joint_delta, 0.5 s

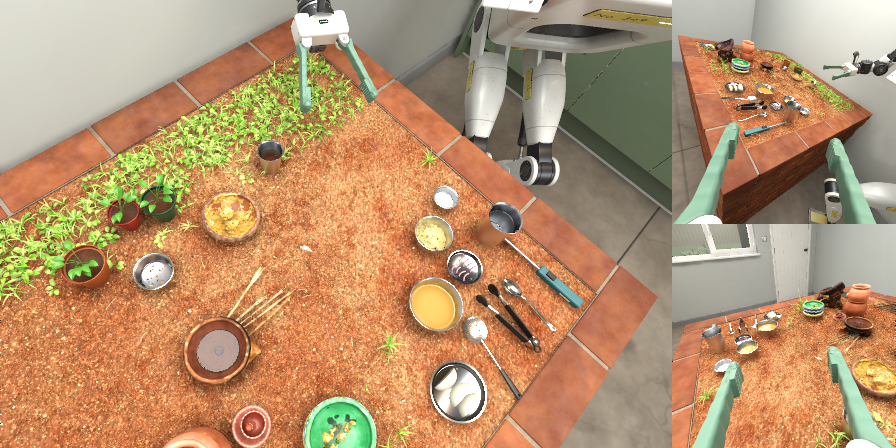R joints 57 136 -98 126 59 29 -97, 381 -590 197, 88 32 -36, 38 -92 9, 120. L joints 101 49 -37 110 -64 27 -102, 586 122 245, 4 -93 -37, -98 -10 15, 124. Torso joints 226. Camera 941 -657 811, -44 10 -89, -2 99 12

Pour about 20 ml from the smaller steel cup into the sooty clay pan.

R475508483526448348561478
